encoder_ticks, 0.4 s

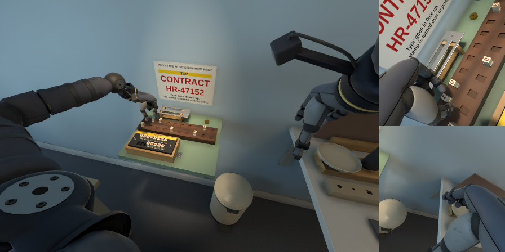R joints 117 27 -80 120 -95 99 -89, 424 -38 1128, 0 0 -100, 100 0 0, 96, tips 15 -12 123, 21 106 124, 4 106 125, -13 107 122, -28 104 102. L joints 59 87 -66 94 95 -47 -10, 509 495 891, -1 -1 -100, -97 25 1, 11, tips 15 -28 125, 15 -65 125, 6 -43 74, -10 -40 66, -22 -39 59. Torso joints 636. Camera 121 43 1352, 62 38 -69, 52 -85 0
3384,2361,1136,3411,970,3173,1038,96,15,-12,123,21,106,124,4,106,125,-13,107,122,-28,104,102,2721,3034,1296,3113,3127,1510,1930,11,15,-28,125,15,-65,125,6,-43,74,-10,-40,66,-22,-39,59,636

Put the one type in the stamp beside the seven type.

3385,2361,1137,3411,971,3174,1038,96,15,-12,123,21,106,124,4,106,125,-13,107,122,-28,104,102,2793,2991,1185,3148,2764,1487,2502,12,16,-28,125,15,-64,125,6,-43,74,-10,-40,66,-21,-39,59,636
